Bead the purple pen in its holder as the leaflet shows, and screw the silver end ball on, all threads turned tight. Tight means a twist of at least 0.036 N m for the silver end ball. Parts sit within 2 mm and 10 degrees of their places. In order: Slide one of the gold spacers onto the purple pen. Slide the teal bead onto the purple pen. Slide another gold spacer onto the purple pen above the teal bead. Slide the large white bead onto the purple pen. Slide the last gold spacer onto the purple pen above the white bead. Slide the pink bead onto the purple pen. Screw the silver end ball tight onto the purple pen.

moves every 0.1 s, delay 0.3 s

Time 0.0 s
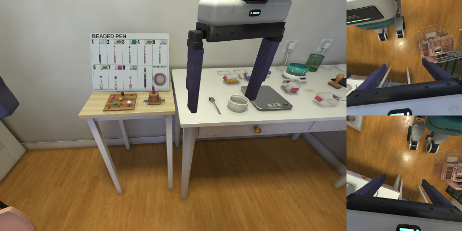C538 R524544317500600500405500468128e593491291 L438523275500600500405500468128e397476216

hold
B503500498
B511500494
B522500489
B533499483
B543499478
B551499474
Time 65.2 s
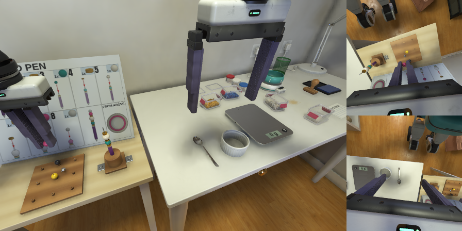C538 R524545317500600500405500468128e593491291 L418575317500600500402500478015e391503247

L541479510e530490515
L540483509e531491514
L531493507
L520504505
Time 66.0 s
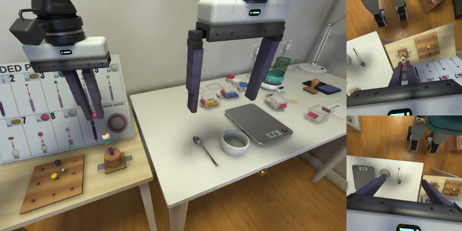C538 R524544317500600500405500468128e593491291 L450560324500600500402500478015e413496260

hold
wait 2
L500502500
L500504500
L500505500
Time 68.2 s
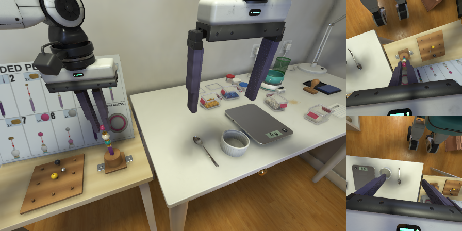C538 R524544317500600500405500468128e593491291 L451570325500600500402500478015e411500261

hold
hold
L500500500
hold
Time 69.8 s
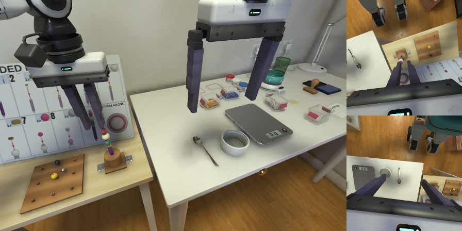C538 R524544317500600500405500468128e593491291 L445567323500600501402500479022e407499258

L464532491500503501500
L468533492500503501500
L474533494500503500500e485513492
L483529496500502500500
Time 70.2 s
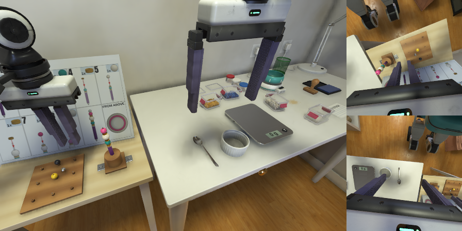C538 R524544317500600500405500468128e593491291 L428579319501600500401501484022e394504251

L492520498
L497511499
L499504500
L500502500500501500500
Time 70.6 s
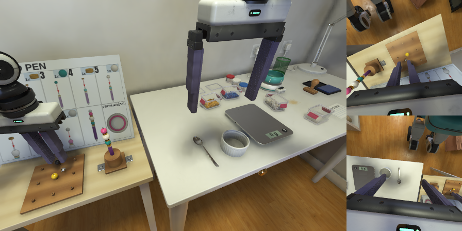C538 R524545317500600500405500468128e593491291 L416593316500600500401500488022e387510248

hold
L501500500500500500500
hold
L500499500
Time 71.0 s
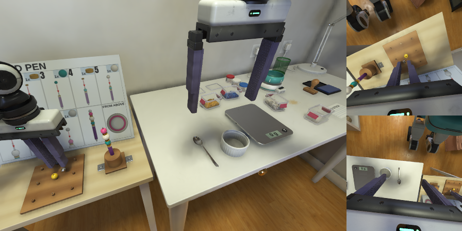C538 R524545317500600500405500468128e593491291 L415596316500600500401500489022e387512248

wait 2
L500507500
L500514501
L499516500
L499514500
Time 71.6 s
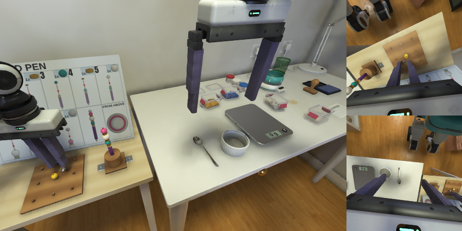C538 R524545317500600500405500468128e593491291 L415596316500600500401500489022e387512248

L500511500
L500508500
hold
L500501500
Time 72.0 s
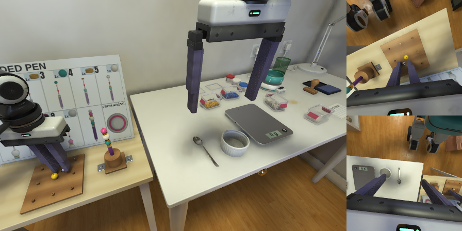C538 R524545317500600500405500468128e593491291 L415603316500600500401500489022e386515249

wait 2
L500500500500500500496
hold
L500500500500500500496
hold
L500500500500500500496
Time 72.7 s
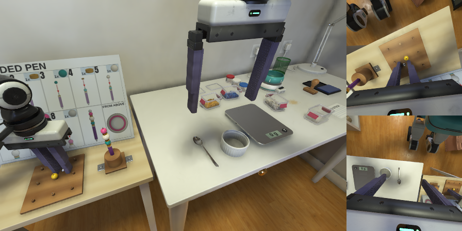C538 R524545317500600500405500468128e593491291 L415605316500600500401500489022e386516250

hold
L500500500500500500496
L500500500500500500496
hold
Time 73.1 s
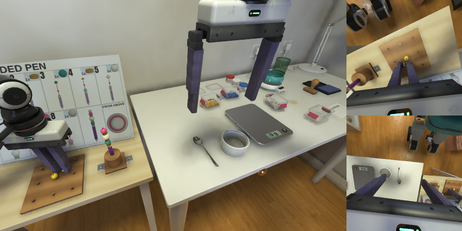C538 R524545317500600500405500468128e593491291 L415605316500600500401500489017e386516250

L500500500500500500497
hold
L500500500500500500497
L500493500500500500497
L501481500500500500497e502489497
L502473500500497500497e504484497
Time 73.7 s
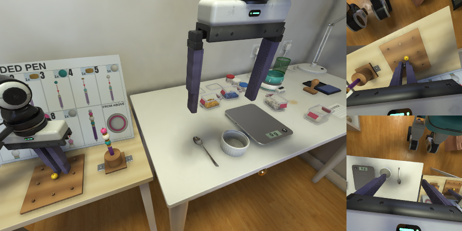C538 R524545317500600500405500468128e593491291 L415605316500600500401500489012e386516250

L505471501500491500497
L507474502500487500497
L508477502500484500497
L510479502499483500497
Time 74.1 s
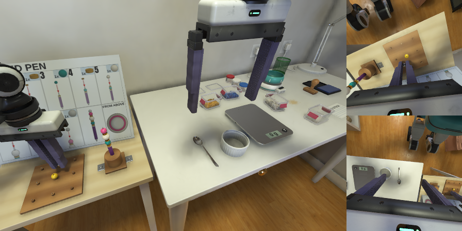C538 R524545317500600500405500468128e593491291 L416596316500600500401500485012e387512249

L511480503500483500497
L512482503500482500497
L513482504500482500497e512487504
L514483504500483500497e513487504
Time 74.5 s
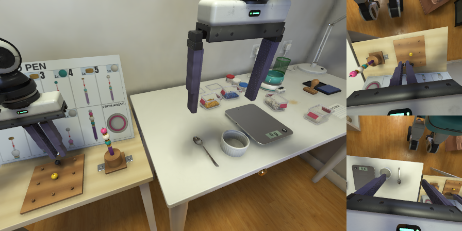C538 R524545317500600500405500468128e593491291 L420586317500600500408500461012e390507249

L515484504500483500497e513489504
L516485504500482500497
L516485504500482499497
L517485504500483499505
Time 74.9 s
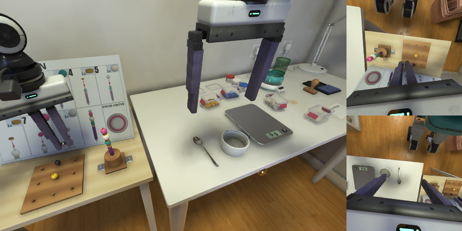C538 R524545317500600500405500468128e593491291 L426578319500600500422500437012e395501250

L517485504500483500500
L517486504500483500500
L517486504500483500500
L517486504500483500500e517490504
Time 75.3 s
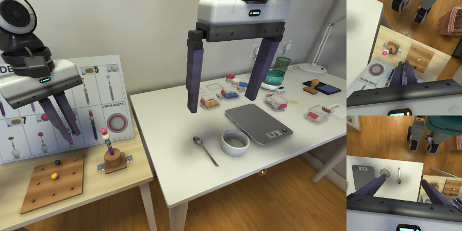C538 R524545317500600500405500468128e593491291 L433571320500600500442500418012e400498252

L517486504500483500500e518489503
L518487505500482500500
L518488505501482500500
L518493504500485500500
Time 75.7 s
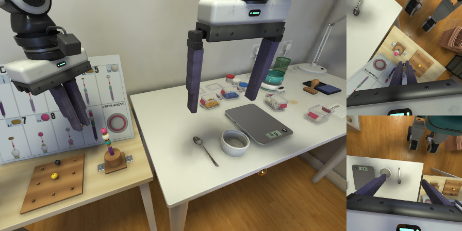C538 R524545317500600500405500468128e593491291 L441565322500600500466500406012e407494255

L516500504500489500500
L512505504500494499500
L505505502
L501503500
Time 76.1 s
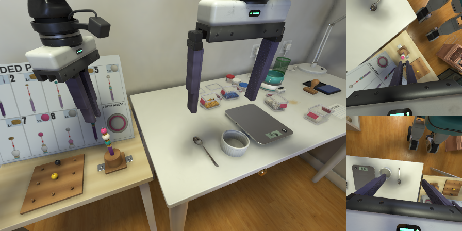C538 R524545317500600500405500468128e593491291 L449560324500600500491500400012e415491257

hold
hold
L500500500500499501500
hold
